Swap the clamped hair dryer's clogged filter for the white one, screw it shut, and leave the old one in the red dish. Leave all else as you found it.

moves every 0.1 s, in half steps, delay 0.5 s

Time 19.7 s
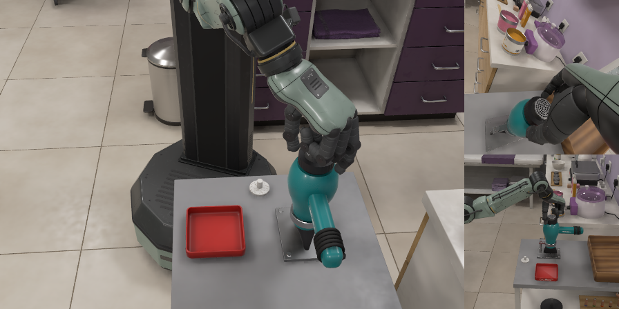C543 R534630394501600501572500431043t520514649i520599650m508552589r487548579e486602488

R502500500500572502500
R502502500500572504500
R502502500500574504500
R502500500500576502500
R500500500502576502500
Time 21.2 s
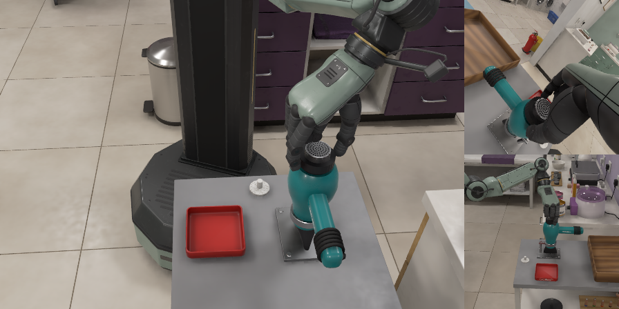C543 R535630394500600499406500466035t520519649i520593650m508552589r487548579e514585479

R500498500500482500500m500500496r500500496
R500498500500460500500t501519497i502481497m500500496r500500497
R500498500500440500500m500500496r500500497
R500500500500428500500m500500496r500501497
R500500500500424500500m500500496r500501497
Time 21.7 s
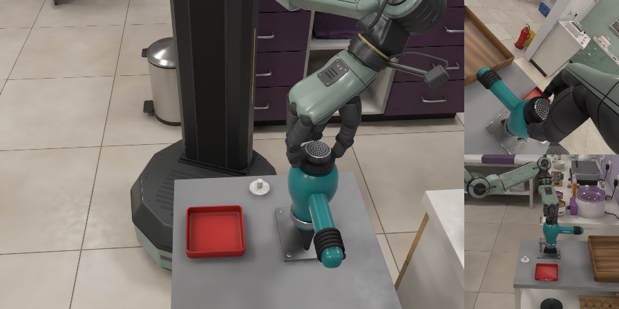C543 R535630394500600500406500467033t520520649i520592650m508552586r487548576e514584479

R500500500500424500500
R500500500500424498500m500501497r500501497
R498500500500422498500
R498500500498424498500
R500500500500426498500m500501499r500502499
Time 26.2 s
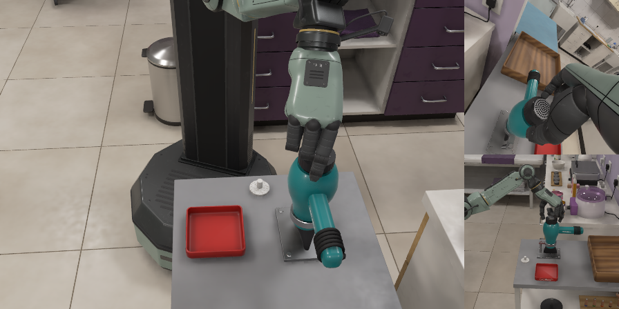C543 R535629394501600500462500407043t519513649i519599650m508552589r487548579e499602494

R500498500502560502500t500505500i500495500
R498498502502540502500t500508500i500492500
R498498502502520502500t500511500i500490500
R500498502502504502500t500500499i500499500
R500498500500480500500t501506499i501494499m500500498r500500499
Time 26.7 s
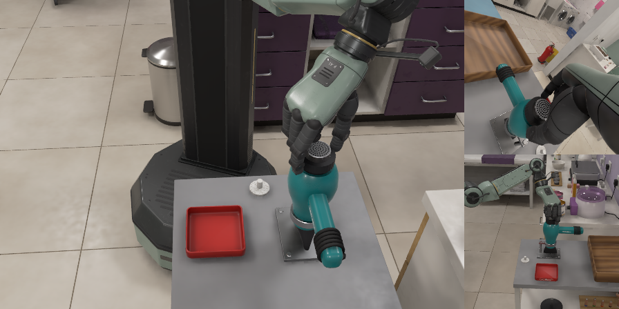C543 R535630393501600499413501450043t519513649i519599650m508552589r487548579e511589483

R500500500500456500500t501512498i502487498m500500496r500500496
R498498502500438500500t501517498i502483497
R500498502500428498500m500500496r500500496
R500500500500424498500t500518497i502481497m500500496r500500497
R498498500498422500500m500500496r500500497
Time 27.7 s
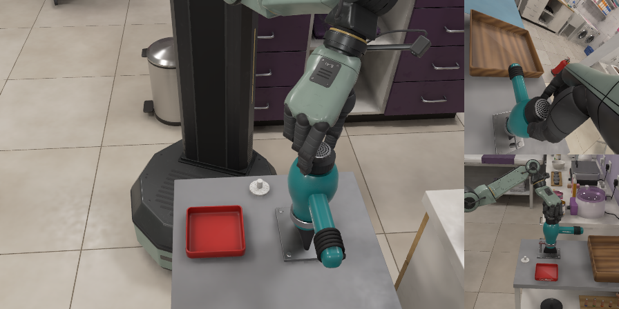C543 R535630394499600500458500409033t521520649i519592650m508552582r487548573e503599491

R500500500500426498500
R498498500500426498500t499518497m500501499r500502499
R498498500502426498500
R498500498502426498500
R498500498502426498500
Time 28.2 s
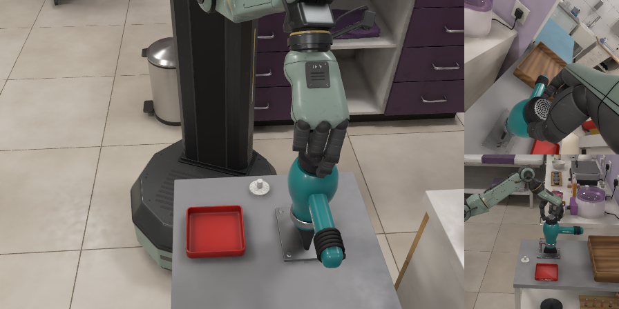C543 R535630394499600500522500402033t521520648i519591650m508553577r487550569e492605495

R498498498502426498500
R498498498502424498500
R498498498502424498500
R500498498502422498500
R500498498502426498500
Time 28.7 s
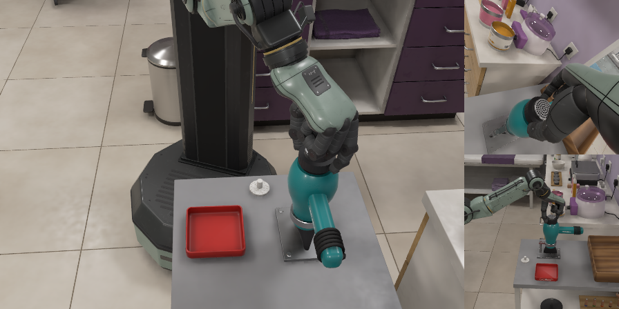C543 R535629394499600499580501440034t520520648i519592650m508554576r487552568e486601486

R500498498502434500500
R500498498502440500500t499514498i502485498
R500498498502452500500t499505500i500494500
R500498498502464500500t500499500i499500500
R500498500502480500500i500501500
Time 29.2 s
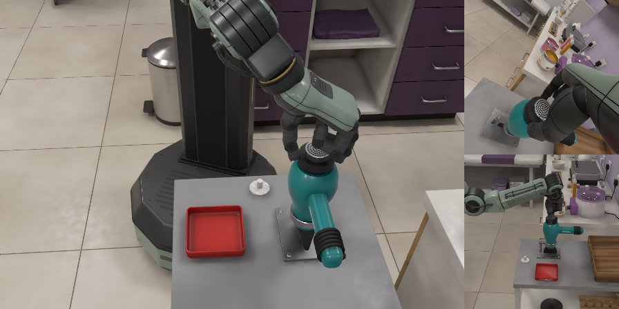C543 R535629394500600499600500508034t520520649i520591650m508554576r487552568e486586469

Rt499499500
Ri501500500
Rt499497500i500502500
Rt500495500i500505500m500499503r500499503
Rt500496500m500498508r500498506
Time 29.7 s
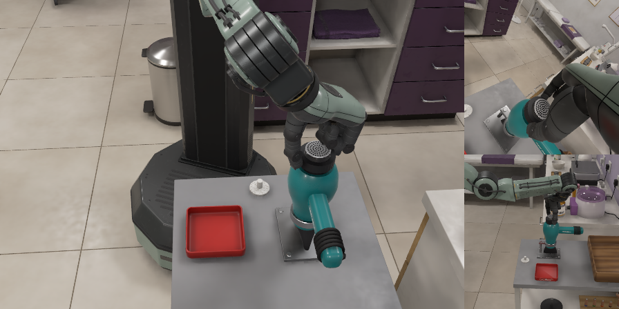C543 R535629394501600500589500546036t521518649i519593650m508554576r487552568e490572459

Rt500498500m500498509r500499506
R500500500500504500500m500500508r500499506
R500500500500524502500t499500500m500500505r500499506
R498500500500546502500m500500504r500498505
R498500500500558500500m500500502
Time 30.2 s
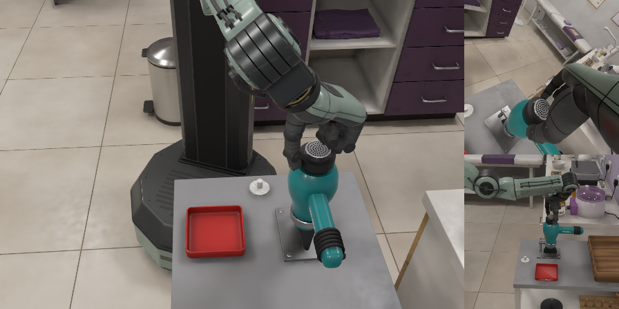C543 R535629394500600500589500546043t520514649i520598650m508552582r487550572e490571458

R500500502498562498500
R500502502498568500500
R500502502500574500500
R500500500500576500500
R500500500500576500500
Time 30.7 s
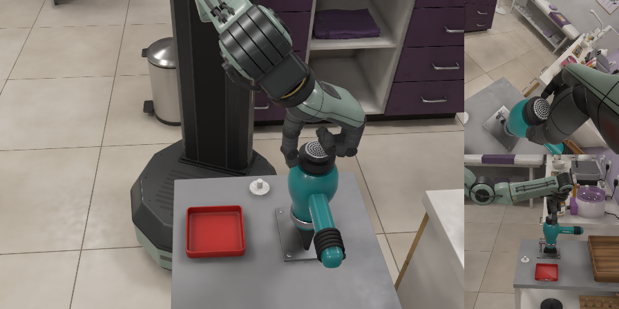C543 R535629393499600500598501518043t519514649i520599650m508552589r487548579e487582466

R502500500498576500500
R502502500498574500500
R500502502498574502500
R500502500500574502500
R502500500500572502500
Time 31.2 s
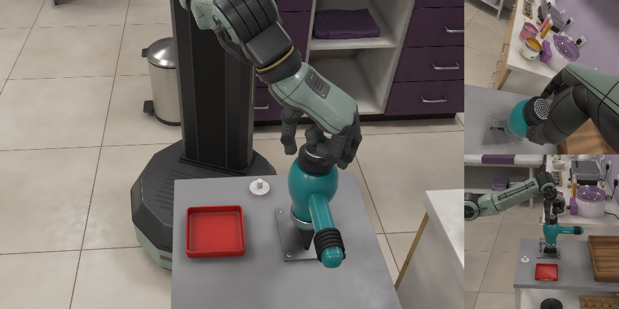C543 R534629394500600501587501450043t519514649i520599650m508552589r487548579e485599483

R502500500498572502500
R500500500498574502500
R500500500500574502500
R502500500500574502500
R502502500500574504500
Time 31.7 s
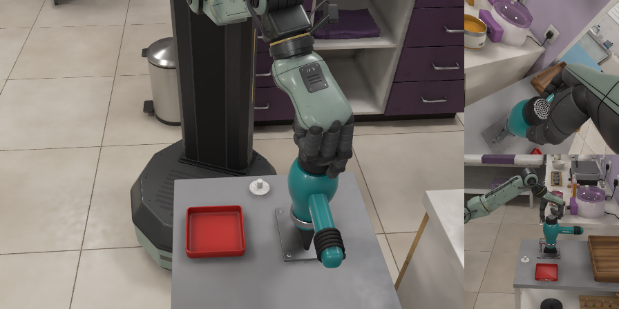C543 R535629394501600501526501404043t519514649i520599650m508552589r487548579e490605494

R502502500502576504500
R502500500502578502500
R502498500500576502500
R500500500502576504500
R500500500502570504500t500503500i500497500
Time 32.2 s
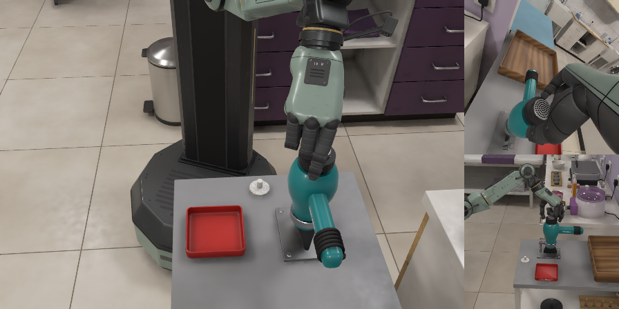C543 R534629394501600500464500407043t519514649i520599650m508552589r487548579e500602493

R500498500502552502500t500506500i500494500
R500498502502532502500t500509500i500491500
Rt500511500i500490500
R500498500500494500500t500504499i500496499
R500498500500470500500t501510498i501489498m500500497r500500497
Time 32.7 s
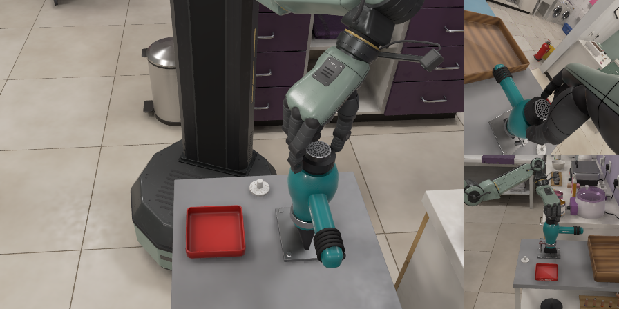C543 R535630393500600499411500454042t519514649i520598650m508552589r487548579e512588482

R498498500500450500500t501517497i502483497m500500496r500500496
R498498502500434500500m500500496
R500498500500424498500t500519497i502481497m500500496r500500497
R500498500500422498500i503481497m500500496r500500497
R498498502500424500500m500500496r500500497
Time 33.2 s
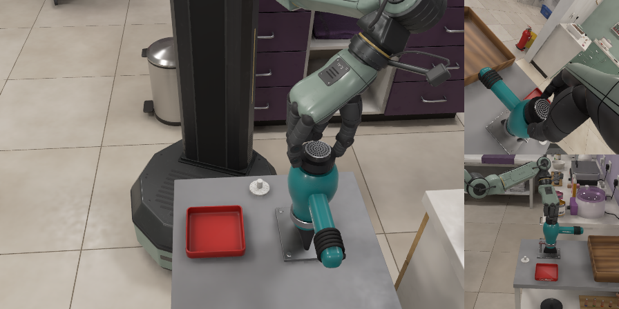C543 R535629393499600500412500453034t520520648i519592650m508552588r487548578e513586480

R498498500500424500500i503482497m500500496r500501497
R500498500500422498500m500500496r500501497
R500498500500424498500
R498498500500426498500m500501497r500501497
R498498500500426496500
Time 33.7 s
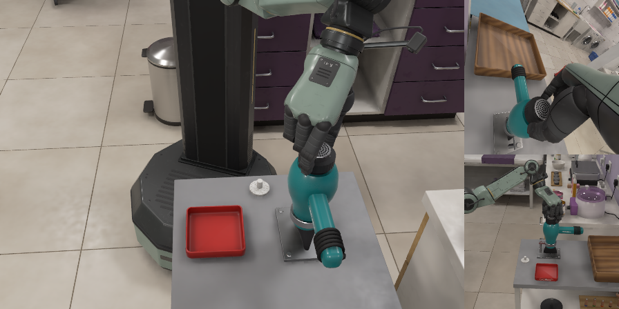C543 R535629394499600501464500407033t520520649i520592650m508552581r487548573e502600492

R500498500500426496500
R498498500502428498500m500501499r500502499
R498498500502426498500
R500498500502426498500
R498498500502426498500
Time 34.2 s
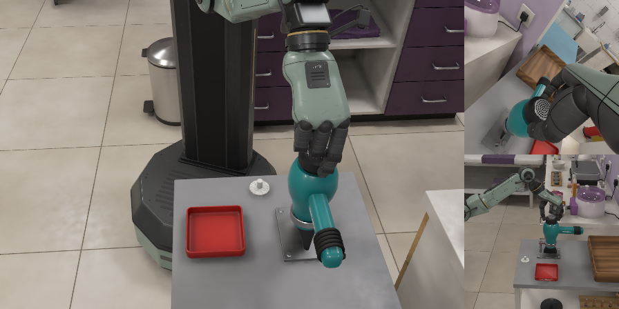C543 R535629394499600500534500406034t520520649i520591650m508553576r487550568e491605494

R498498498502426498500
R500498498502424498500
R500498498502422498500
R500498500502422500500
R500498498502430500500
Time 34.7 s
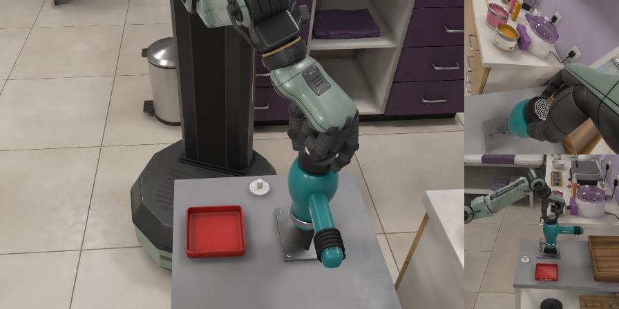C543 R535629394499600499587500450034t520520649i520592650m508554575r487552568e486600485

R500498498502436500500
R500498500502444500500t499511499i501489499
R500498500502456500500t499502500i500498500
R500496500502470500500t499500500i500501500
R500498500502486500500t499499500
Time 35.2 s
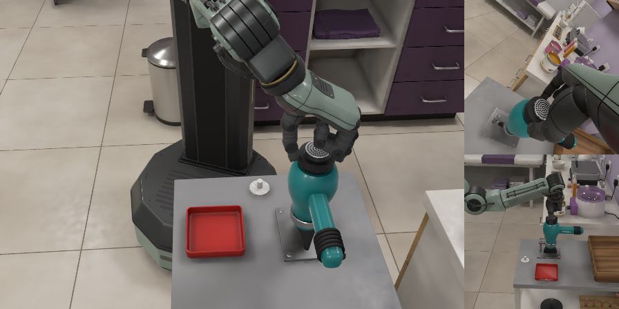C543 R535629394500600499599500512034t521520649i520591650m508554575r487552568e487585468

R500498500502504502500i500501500
R500500500502530502500t500499500
R498500502500550500500t500496500i500503500
R498500502500560500500t500494500i500505500m500499506r500498505
R500500502500564500500t500496500i500504500m500499507r500499506
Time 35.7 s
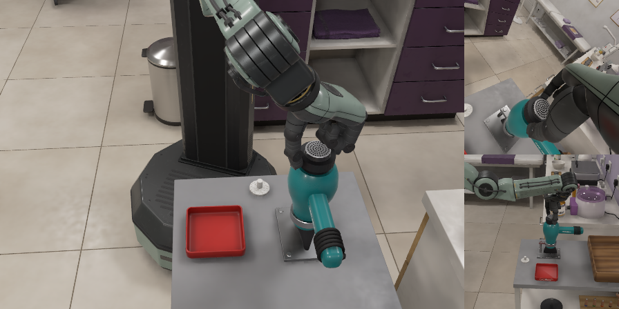C543 R535629393501600500589500546037t521519649i520594650m508554575r487552568e490572459

R500500502500568500500m500500507r500499506
R500500502500574500500m500500507r500499506
R500500500498578500500t499501500m500499506r500498505
R500500500498576500500m500499505r500498504
R502502502498574500500
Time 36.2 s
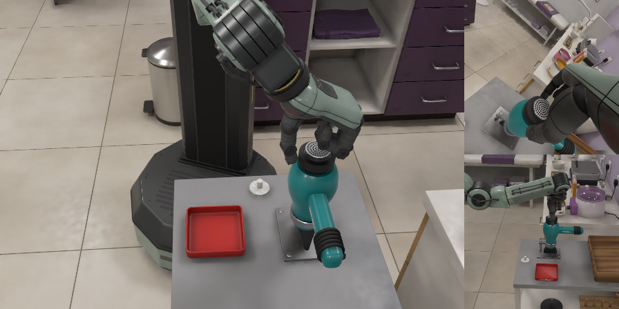C543 R535629393499600500600501503044t520513649i520598650m508553580r487550572e486587470

R502502500500574500500
R502502500500574500500r500500501
R500500500498574502500
R500500500498572502500
R500500500500572502500
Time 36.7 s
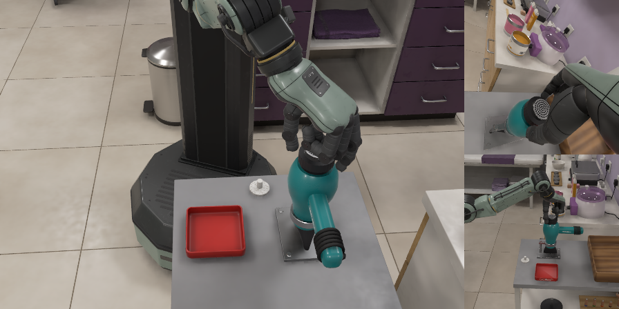C543 R535629394500600500577500436043t519514649i520599650m508552589r487548579e486601486

R502500500500574502500
R502500500500574502500
R502500500500574504500
R502500500500576504500
R502500500502576502500
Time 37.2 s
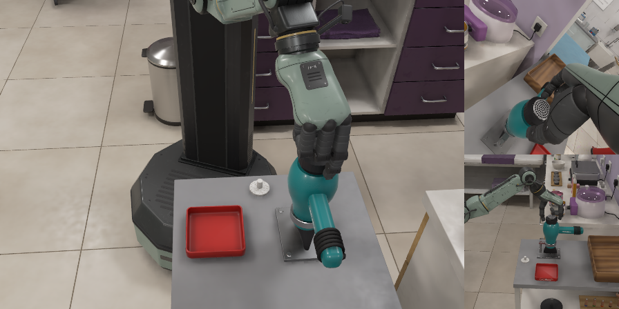C543 R534629394501600500517500401043t519514649i520599650m508552589r487548580e492605495

R500502500502576502500
R500500500502578504500
R500500500502578504500
R502498502502566502500t500503500i499497500
R500498502502548502500t500507500i499493500
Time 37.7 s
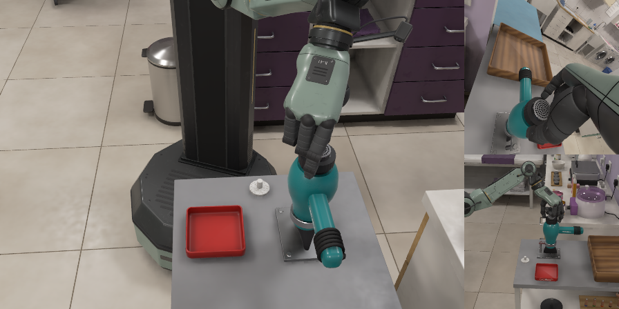C543 R535629394501600500448500415043t519514649i520599650m508552589r487548580e503599491

R498496500502528502500t500510500i500490500
Rt500505500i500494500
R500498500500502500500t501505499i501494499m500500499r500500499
Rt502512498i502488498m500500496r500500496
Rt502518497i502483497
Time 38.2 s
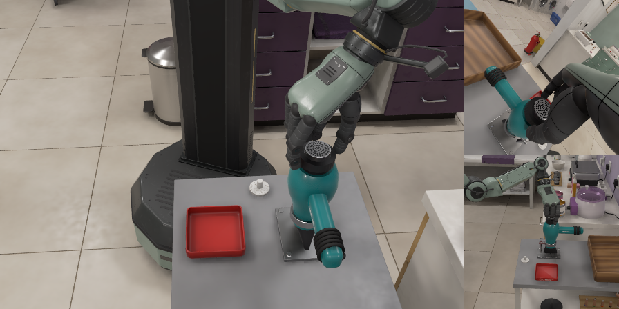C543 R535629394500600500406500465036t519518649i519594650m508552589r487548580e513585480

R500498500500490500500t502516498i502485498m500500496r500500496
R500498500500474500500t502516498i502484498m500500496r500500497
R500498502500456500500t501515498i502485498m500500496r500500497
R500498502500436500500m500500496r500501497
R500500500500424500500t501514498m500500496r500501497
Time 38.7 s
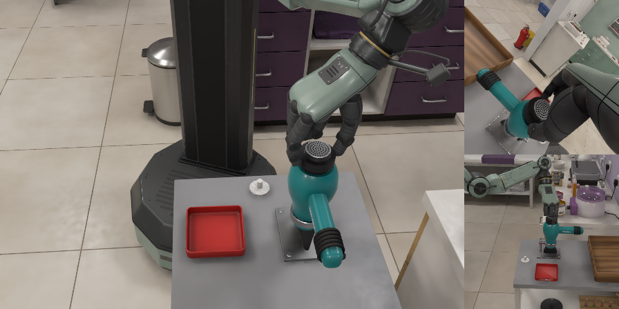C543 R535629393500600500406500466034t519520649i519592650m508552585r487548576e514583478

R500500500500422498500i501486498m500500496r500501497
R498498500500422498500r500501497
R498498500500422500500m500501498
R500500500500422500500
R500500500500424498500t499514498m500501499r500502499
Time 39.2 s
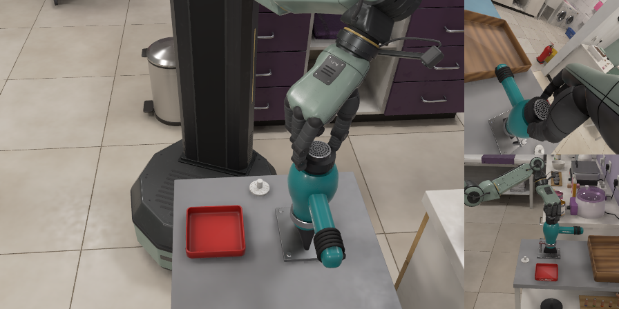C543 R535629394499600500431500427034t520520649i519592650m508553580r487549572e507595487

R498498500500426496500
R498500500500428498500
R500500500500428498500
R500498500502428498500
R498498500502428498500
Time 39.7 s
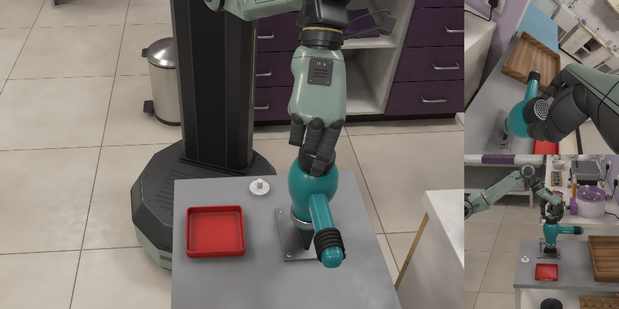C543 R535629394499600500506500400034t520520649i519592650m508554576r487551568e495604495

R498500500502428498500
R500498500502426498500
R500498500502424498500
R498496500502422498500
R498496498502420500500
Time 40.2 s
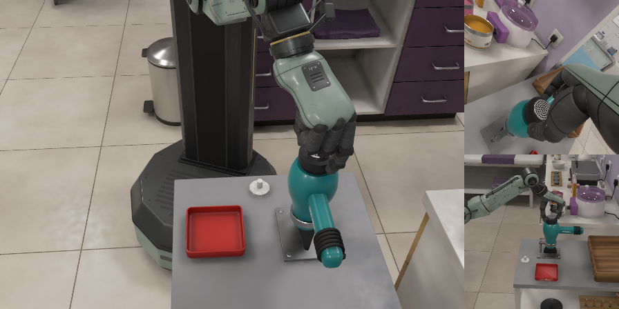C543 R535629394499600499568500427034t520520649i519592650m508554576r487552568e487603490

R500494500502422500500
R500492500504428500500
R500492500504432500500
R500492500502442500500
R498496502502456500500
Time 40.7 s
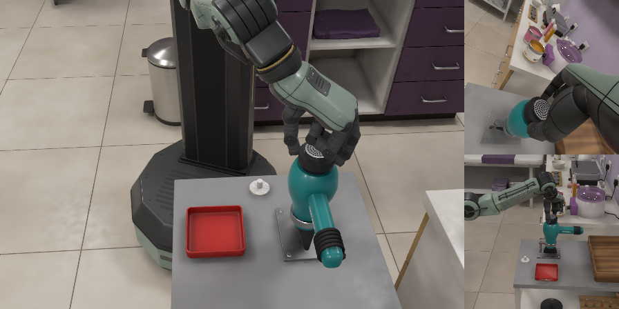C543 R535629394500600499600500492035t521520649i519592650m508554576r487552568e485592475

R498498502502472500500
R500498502502488500500
hold
R500500502500500502500
hold
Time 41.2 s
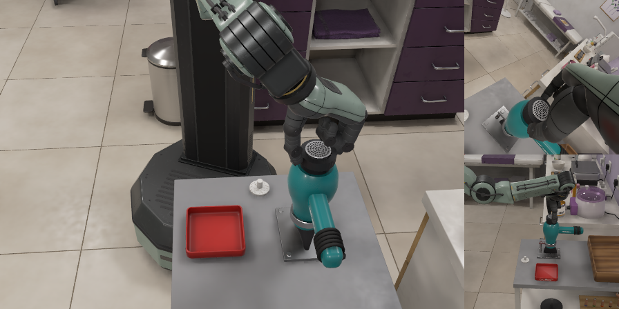C543 R535628394500600500591500541034t519520649i519592650m508554576r487552568e489574460

R500500500500500500500
R500496500
R498486500
R498478500
R500472500
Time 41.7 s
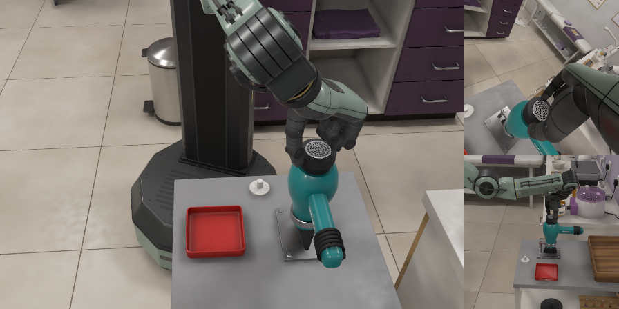C543 R535628394500600500589500546034t519520649i519592650m508554576r487552568e490571459

R506466506500502500500
R520460520500508500500
R530470536500516500500
R538490546500526500500
R540506552502532500500
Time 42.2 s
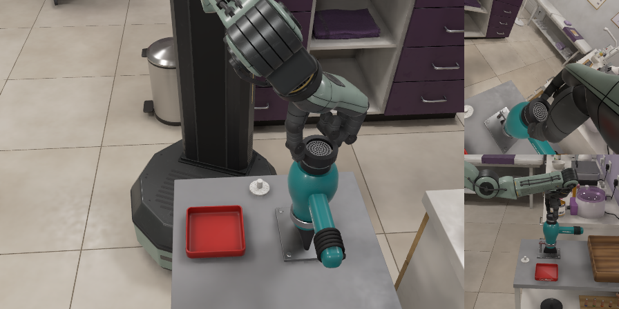C543 R534623394500600500589500546034t519520649i519592650m508554576r487552568e490571458

R540524554502540500500
R538550554502550500500
R534572552500558500500
R528582544500560500500
R522588536500560498500
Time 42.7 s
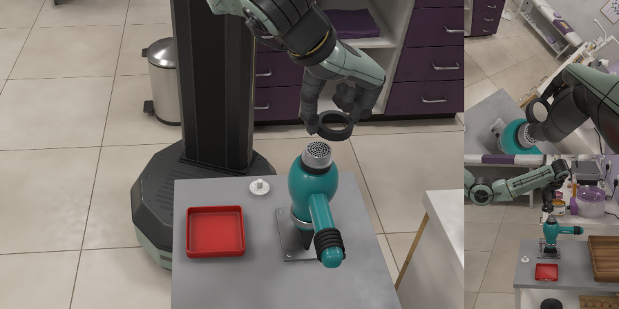C543 R543618403500600500596500529034t519520649i519592650m508554576r487552568e492584469

R516598530498560498500
R512604524498556500500
R510606520498548500500
R508604514498538500500
R504598508498528500500
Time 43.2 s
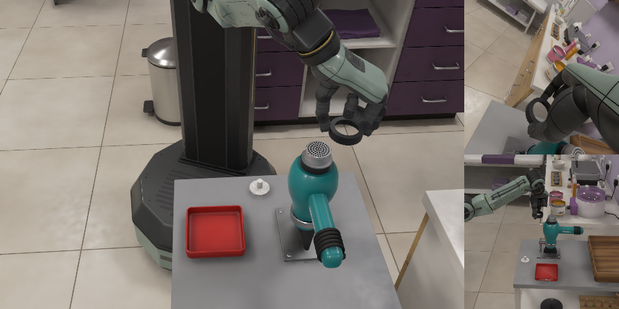C543 R552636416500600501597500476034t519520649i519592650m508554576r487552568e490605494

R500582504498518500500
R498558504
R500532502
R500512500
hold
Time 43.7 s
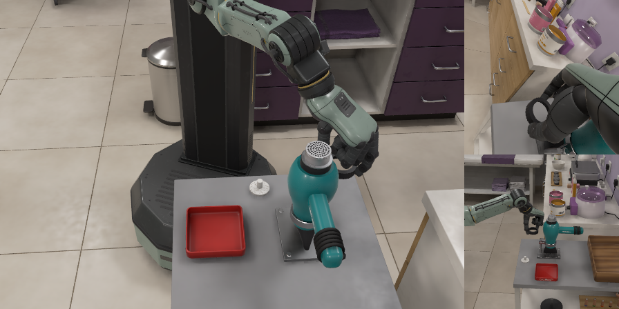C543 R554666421500600501578501437034t519520649i519592650m508554576r487552568e487613510

hold
R500512500
R500524500
R500526500
R500522500
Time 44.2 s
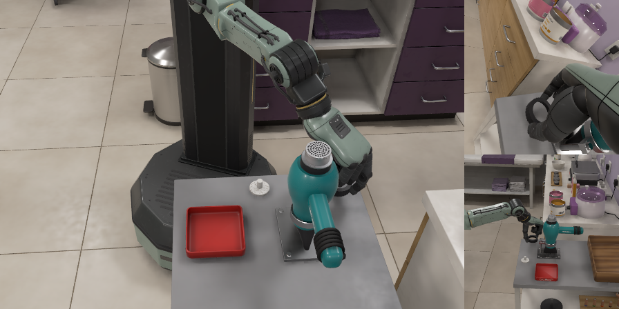C543 R554672421500600500577500436034t519520649i519592650m508554576r487552568e487613512

R500516500
R500512500t500510499i502490499
R500508500t500503500i501497500
Rt500499500i499500500
Ri499501500
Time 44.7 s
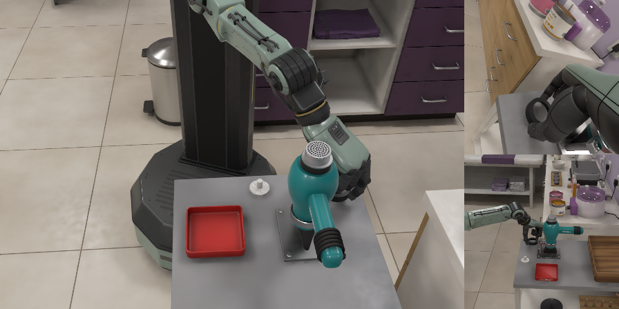C543 R554678421500600500577500436034t519520649i519592650m508554576r487552568e487613512

hold
Rt500499500i500501500
Rt500497500i500503500
Rt500494500i500506500m500499504r500499503
Ri501505500m500498508r500499506
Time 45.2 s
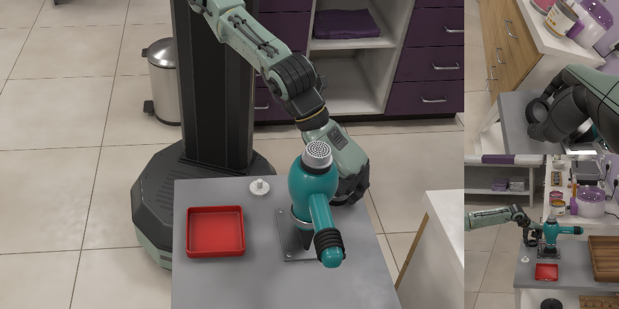C543 R554680421500600500577500436037t519518649i519593650m508554576r487552568e487613511

Rt501498500i501502500m500498509r500499506
R500498500m500500507r500499506
R500482500m500501505r500498505
R500462500t500503500i500498500m500501504r500498505
R502444498500502500500t499505500i500495500
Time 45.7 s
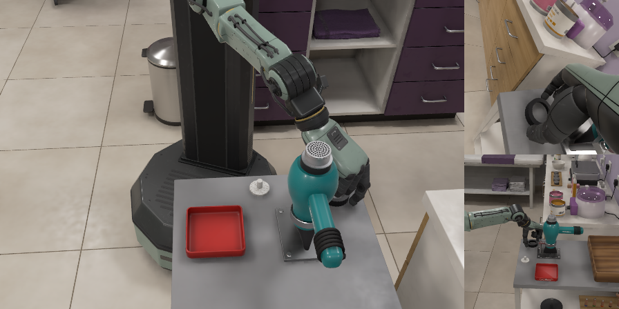C543 R554680421500600500577500436043t519513649i519599650m508552580r487551571e487613512

R506434494i500495500
R512420486500506500500t500505500i500495500
R516408476500512500500i500496500m500500499r500500499
R516402470502520500500t501500500i500499500m499500500r499500500
R512404466502530500500t500500499i500498500m500500501r500500501
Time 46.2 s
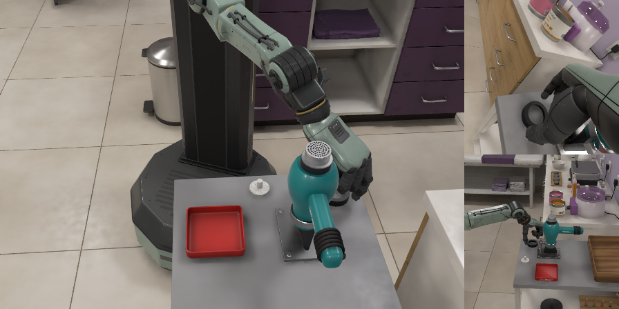C543 R554672421500600500577500436040t520515649i519597650m508553589r487548579e487613512

R506406462500538502500t500501500i500501500m500500501r500500501
R496408458500546502500t500501500
R482412454500552500500
R468418450500556500500
R450428450500556502500
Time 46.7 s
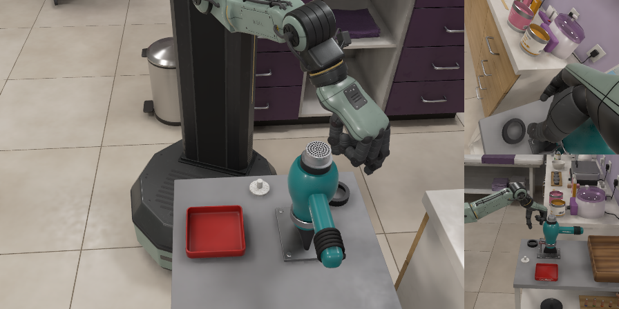C543 R558645413500600500563500422034t520519648i520592650m508552590r486548580e492610506

R436440453500552502500i500499500
R428458459500540502500
R428474467500528502500
R444490478500516502500
R464498488
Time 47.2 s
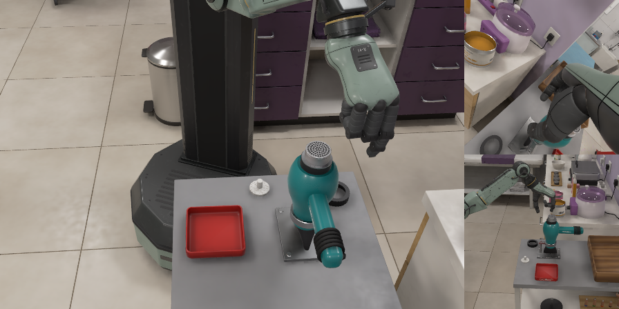C543 R551624401501600500522500402034t520520649i520593650m508553590r486548580e499604496

R484500496
hold
hold
R500516500
R500530498500502500500
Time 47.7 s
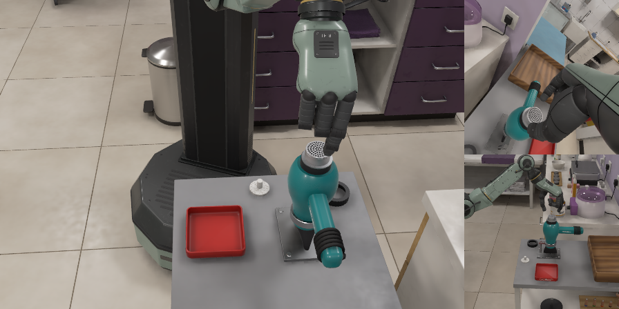C543 R535618394500600500498500400033t520520649i520592650m508553590r486548580e497602491

R500532500
R500528500
R500524500
R500516500t500501500i500498500
R500508500t500505500i500495500
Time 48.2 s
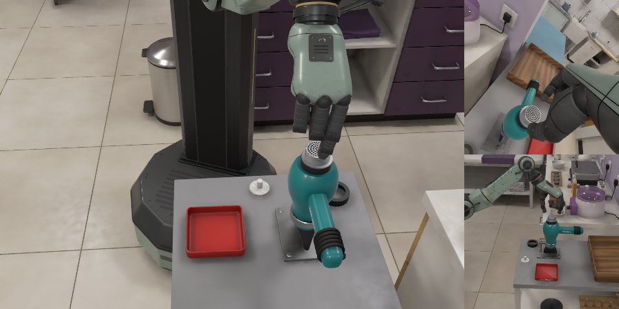C543 R535621393500600500498500400033t520520649i520592650m508553590r486548580e496602492

R500504500i500495500
Ri500495500
Rt500503500i500495500
Rt499503500i500495500
Rt499504500i500495500
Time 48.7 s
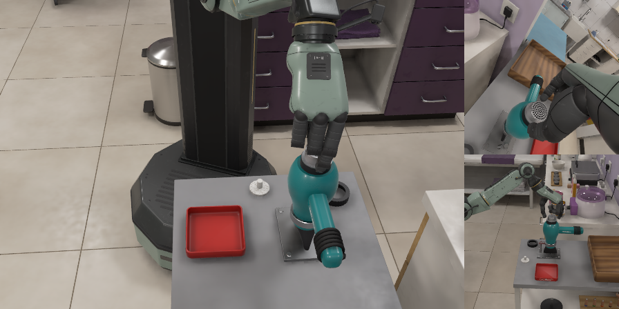C543 R535626393500600500498500400029t520523649i520589650m508553590r486548580e495604494

R498498500t500504500i500498500
R498484500t500502499i500496499m500500499r500500499
R500470504t501506499i501492498m500500497r500500497
R500462524500508500500t501509498i501489497m500499496r500500496
R496466548500518500500m500500496r500500496
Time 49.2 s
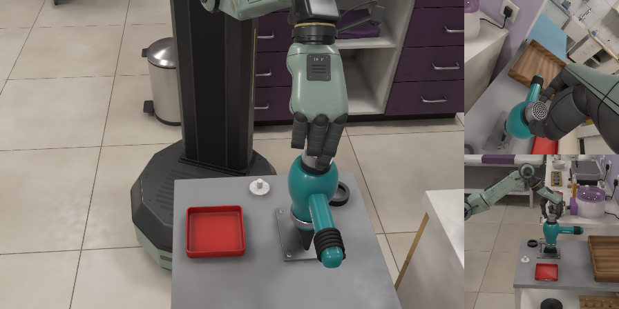C543 R535627393500600500498500400023t519526649i520584650m508553590r486548580e495604494

R495490576500534500500t501511498i501491498m500500496r500500496
R495522594502548502500m500500496r500500497
R495556586502556502500m500500496r500501497
R495582568502558502500m500500496r500501497
R496600548502556502500
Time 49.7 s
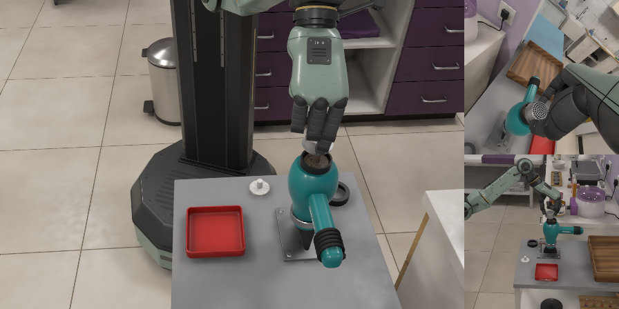C543 R534619398500600500491500400021t519527648i520582649m508552586r486548576e496604495

R496608532500552502500m500500496r500501497
R496610520500546500500
R498608512502538500500
R500602506502526500500m500502498r500501498
R500592500500516500500
